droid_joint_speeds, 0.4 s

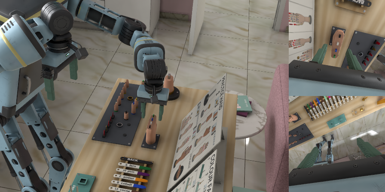R joints 125 59 -78 106 -70 115 -128, 401 -321 429, 0 0 -100, 0 -100 0, 110. L joints 87 10 -77 68 70 -92 -23, 543 41 122, 0 0 -100, -98 -19 0, 55. Torso joints 488. Base. Camera 1004 -1190 1100, -31 77 -56, 92 39 3

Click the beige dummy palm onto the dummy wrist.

[0.00, 0.00, 0.00, 0.00, 0.00, 0.00, 0.00, 0.00, -0.15, -0.04, -0.04, -0.13, -0.09, 0.17, -0.08, 0.50, 0.000, 0.000, 0.000, 0.000]
